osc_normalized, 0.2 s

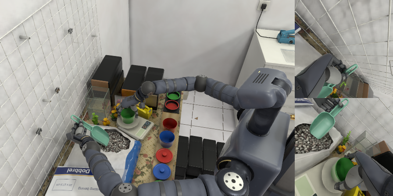R 654 -62 78, 0 0 -100, 91 41 0, 81, tips 15 0 125, 24 98 126, 6 95 125, -10 43 56, -22 42 51. L 774 177 174, 54 -84 3, -65 -39 65, 0, tips 16 -39 124, 21 -53 125, 5 -51 125, -13 -48 122, -27 -48 109. Base. Camera 125 691 1044, 36 -65 -67, -86 -50 3

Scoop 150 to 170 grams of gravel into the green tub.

[0.000, 0.000, 0.000, 0.000, 0.000, 0.000, -0.95, 0.000, -0.013, 0.000, 0.001, 0.009, -0.006, 0.000, 0.000, 0.000, 0.000, -0.002, 0.015, 0.000, -0.001, 0.014, -0.024, -0.006, -0.118, -0.006, 0.038, 0.001, 1.00, 0.000, 0.000, 0.000, 0.000, 0.000, 0.000, 0.000, 0.000, 0.000, 0.000, 0.000, 0.000, 0.000, 0.000, 0.000, 0.000, 0.000, 0.000]
